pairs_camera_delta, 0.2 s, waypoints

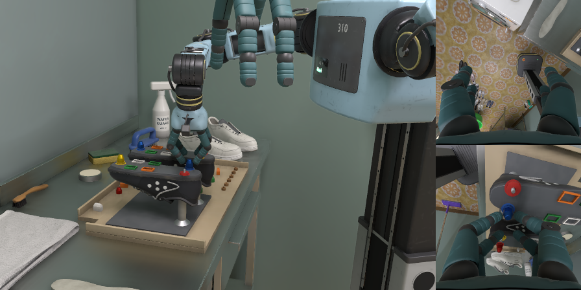R -68 24 1071, -2 85 52, -100 -4 2, 18, tips 18 -17 131, 19 17 130, -19 16 130, -19 -16 131. L 32 -87 480, -3 96 28, -23 -28 93, 112, tips 19 66 131, 19 -66 131, -19 -66 131, -19 66 131. Base. Camera 1413, 3 -96 -28

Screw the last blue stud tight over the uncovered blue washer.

R: position x=-9 y=+1 z=-3 rotation rx=+1.2 ry=-34.0 rz=-10.1 grip=+2 thumb thumb_x=+0 thumb_y=-1 thumb_z=+0 index index_x=+0 index_y=+1 index_z=+1 middle middle_x=+0 middle_y=+1 middle_z=+1 ring ring_x=+0 ring_y=-2 ring_z=+0 | L: position x=+0 y=+1 z=+0 | base forward=+0 left=+0 turn_left=+0.0
